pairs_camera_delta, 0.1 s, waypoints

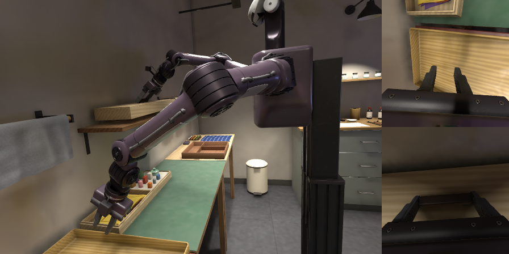R -263 -148 1176, -66 68 31, 26 -18 95, 100. L -274 308 673, -41 87 28, 87 46 -16, 34. Base. Camera 519, -7 -98 -17

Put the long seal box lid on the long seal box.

R: position x=+28 y=+0 z=-23 rotation rx=-0.5 ry=+0.5 rz=+0.1 grip=-10 | L: position x=+1 y=-1 z=+0
